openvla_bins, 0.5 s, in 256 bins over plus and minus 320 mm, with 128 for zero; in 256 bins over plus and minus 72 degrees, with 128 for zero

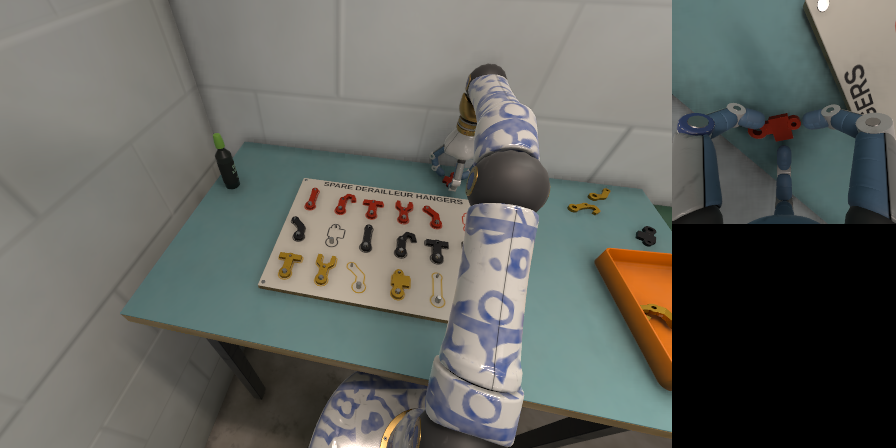R 304 -115 802, 0 67 74, -97 19 -17, 46, tips 0 -31 133, 26 15 132, -27 16 133. Base. Camera 1509, 0 -67 -74

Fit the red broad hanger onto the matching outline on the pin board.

128 131 131 128 128 128 78 128 129 128 127 128 128 129 127 128 128 128 128
